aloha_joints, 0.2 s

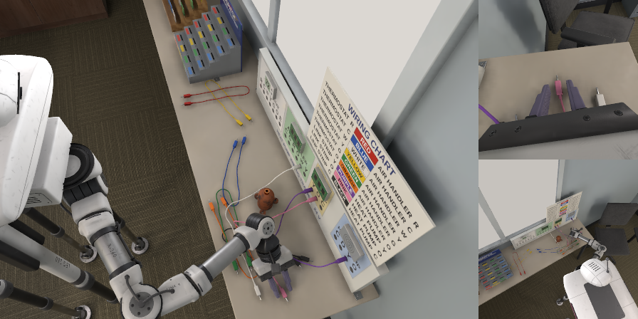R joints 69 86 -100 105 -140 96 107, 760 -289 801, 24 -67 -71, -94 -34 0, 32. Torso joints 568. Base. Camera 609 -462 1850, 6 52 -85, 99 -12 0
[1.207, 1.496, -1.742, 1.827, -2.437, 1.670, 1.876, 0.29, 0.568, 0.000, 0.000, 0.000]

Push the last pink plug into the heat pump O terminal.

[1.204, 1.508, -1.762, 1.826, -2.429, 1.654, 1.893, 0.29, 0.569, 0.000, 0.000, 0.000]
